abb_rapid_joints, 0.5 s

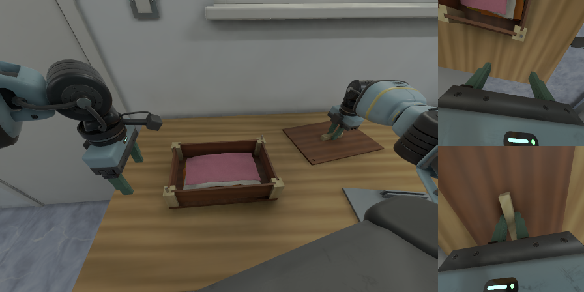R joints 104 56 -85 31 -89 82 -111, 533 -664 23, 0 1 -100, -100 6 0, 18. L joints 144 26 -113 106 -68 75 148, 462 103 171, 0 1 -100, -97 23 0, 81. Torso joints 418. Base. Head -18 45. Camera 185 -25 487, 67 -22 -71, -31 -95 0
T_ROB_R: MoveAbsJ [104.1,55.8,-84.8,31.3,-89.4,82.5,-111.1], vmax, fine, tool0;
T_ROB_R: g_MoveTo 17.6;
T_ROB_L: MoveAbsJ [144.0,26.3,-113.1,105.9,-67.8,75.5,148.2], vmax, fine, tool0;
T_ROB_L: g_MoveTo 81.0;
Set_torso [417.9];
Set_base [0.0,0.0,0.0];
Set_head [-18.0,45.1];

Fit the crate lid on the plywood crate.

T_ROB_R: MoveAbsJ [110.9,61.5,-84.8,44.0,-92.1,89.3,-104.0], vmax, fine, tool0;
T_ROB_R: g_MoveTo 0.0;
T_ROB_L: MoveAbsJ [144.0,26.4,-113.1,105.9,-67.8,75.5,148.2], vmax, fine, tool0;
Set_base [-0.2,0.0,0.0];
